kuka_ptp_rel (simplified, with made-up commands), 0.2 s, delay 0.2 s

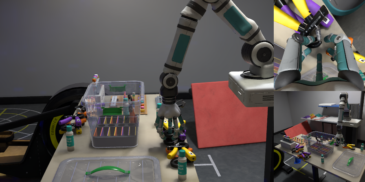R joints -9 34 127 0 19 -73, 458 63 59, 0 0 -100, 14 99 0, 52, tips 0 -34 147, 33 -10 146, 20 28 147, -20 27 147, -32 -11 147. Torso joints 691. Base. Camera 569 1751 718, 2 -97 -26, -100 -1 -3

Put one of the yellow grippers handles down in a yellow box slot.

PTP_REL {A1 -0.04, A2 0.10, A3 0.00, A4 0.01, A5 -0.10, A6 0.03}
GRIP(52.4)
